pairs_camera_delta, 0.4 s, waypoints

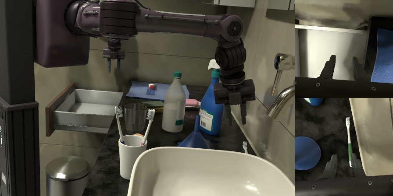R 267 67 993, 20 88 43, 97 -11 -22, 28. L -178 -146 1760, -7 91 42, 100 8 -2, 35. Base. Camera 604, 7 -95 -29

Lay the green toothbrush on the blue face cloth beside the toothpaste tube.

R: position x=+29 y=+74 z=-7 rotation rx=-5.9 ry=-1.0 rz=+4.3 | L: position x=+0 y=+0 z=+0 | base forward=+0 left=+0 turn_left=+0.0
